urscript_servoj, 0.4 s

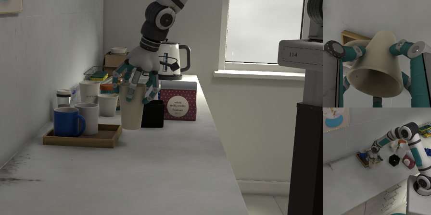R joints 37 37 106 -30 22 -15, 501 -394 166, 11 -32 -94, 99 8 9, 73, tips 0 -44 146, 44 -14 146, 26 36 146, -26 38 146, -44 -14 146. Torso joints 781. Camera 1503 757 429, -69 -70 -20, -72 69 4
servoj([0.6502, 0.6506, 1.8542, -0.5161, 0.3900, -0.2638])
rq_move(136)
set_thumb([0.000, -0.044, 0.146])
set_index([0.044, -0.014, 0.146])
set_middle([0.026, 0.036, 0.146])
set_ring([-0.026, 0.038, 0.146])
set_little([-0.044, -0.014, 0.146])
set_torso([0.781])

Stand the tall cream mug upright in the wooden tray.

servoj([0.7007, 0.8167, 1.5183, -0.3547, 0.5348, -0.4720])
rq_move(161)
set_thumb([0.000, -0.020, 0.137])
set_index([0.008, -0.003, 0.130])
set_middle([0.005, 0.007, 0.130])
set_ring([-0.006, 0.007, 0.131])
set_little([-0.009, -0.002, 0.131])
